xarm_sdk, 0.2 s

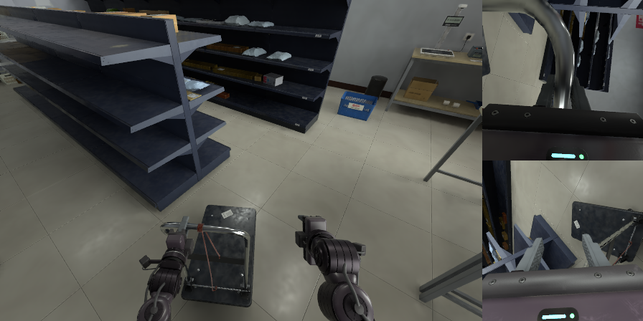R 451 -189 871, 70 0 -71, -71 0 -70, 60. L 520 197 798, 98 -1 -17, 17 -1 98, 23. Base. Head 0 40. Camera 137 0 1416, 76 0 -65, 0 -100 0
right.set_servo_cartesian([451.3, -189.0, 871.5, -135.3, 0.2, -90.0])
right.set_gripper_position(462)
left.set_servo_cartesian([519.9, 197.5, 797.6, 100.0, -0.6, 89.4])
left.set_gripper_position(175)
base.move(0.0, 0.0, 0.0)
head.move(-0.1, 40.2)

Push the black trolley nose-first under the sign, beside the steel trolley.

right.set_servo_cartesian([451.5, -189.0, 871.4, -135.3, 0.2, -90.0])
left.set_servo_cartesian([520.6, 197.3, 797.8, 100.1, -0.5, 89.4])
left.set_gripper_position(0)
